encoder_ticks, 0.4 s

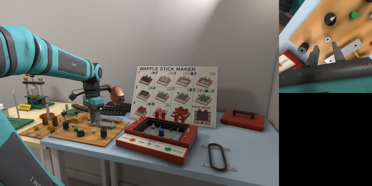R joints -1 -29 134 -1 76 40, 350 2 56, 0 -1 -100, 63 77 -1, 37. Camera -349 -310 368, 96 14 -24, 14 -99 -2
2039,1713,3571,2041,2909,2506,37

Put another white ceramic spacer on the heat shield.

2021,1717,3594,2049,2881,2502,37
